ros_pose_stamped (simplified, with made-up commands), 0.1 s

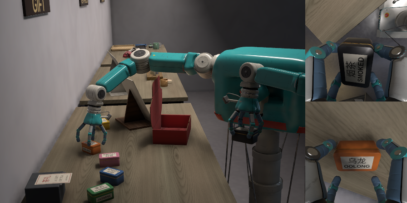R 417 -648 50, 21 -3 -98, 80 58 16, 94, tips 0 -54 123, 54 0 124, 0 54 124, -54 0 124. L 344 33 185, 21 -2 -98, -72 -68 -14, 71, tips 0 43 123, 41 0 123, 0 -41 123, -42 0 123. Base. Camera 1621 545 665, -79 -56 -26, -57 82 -3
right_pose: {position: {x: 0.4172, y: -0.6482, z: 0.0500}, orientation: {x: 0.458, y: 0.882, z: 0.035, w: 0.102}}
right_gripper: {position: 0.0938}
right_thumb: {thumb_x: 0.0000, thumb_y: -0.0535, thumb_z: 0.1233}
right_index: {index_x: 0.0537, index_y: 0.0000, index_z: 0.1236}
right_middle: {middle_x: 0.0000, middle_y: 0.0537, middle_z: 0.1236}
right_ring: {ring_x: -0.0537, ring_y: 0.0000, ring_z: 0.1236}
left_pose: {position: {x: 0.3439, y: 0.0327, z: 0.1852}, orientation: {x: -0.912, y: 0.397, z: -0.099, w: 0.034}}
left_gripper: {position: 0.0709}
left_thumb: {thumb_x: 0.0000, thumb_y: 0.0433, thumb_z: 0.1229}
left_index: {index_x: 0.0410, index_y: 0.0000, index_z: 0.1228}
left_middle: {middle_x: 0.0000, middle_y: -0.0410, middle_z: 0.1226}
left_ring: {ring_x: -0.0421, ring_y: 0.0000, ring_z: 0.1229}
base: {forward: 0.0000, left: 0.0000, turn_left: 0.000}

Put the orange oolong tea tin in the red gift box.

right_pose: {position: {x: 0.4166, y: -0.6477, z: 0.0357}, orientation: {x: 0.458, y: 0.882, z: 0.035, w: 0.102}}
right_gripper: {position: 0.0941}
right_thumb: {thumb_x: 0.0000, thumb_y: -0.0534, thumb_z: 0.1234}
right_index: {index_x: 0.0540, index_y: 0.0000, index_z: 0.1235}
right_middle: {middle_x: 0.0000, middle_y: 0.0540, middle_z: 0.1235}
right_ring: {ring_x: -0.0540, ring_y: 0.0000, ring_z: 0.1235}
left_pose: {position: {x: 0.3438, y: 0.0327, z: 0.1854}, orientation: {x: -0.912, y: 0.397, z: -0.099, w: 0.034}}
left_gripper: {position: 0.0562}
left_thumb: {thumb_x: 0.0000, thumb_y: 0.0347, thumb_z: 0.1215}
left_index: {index_x: 0.0268, index_y: 0.0010, index_z: 0.1207}
left_middle: {middle_x: -0.0060, middle_y: -0.0250, middle_z: 0.1196}
left_ring: {ring_x: -0.0213, ring_y: 0.0010, ring_z: 0.1179}
base: {forward: 0.0000, left: 0.0000, turn_left: -0.001}
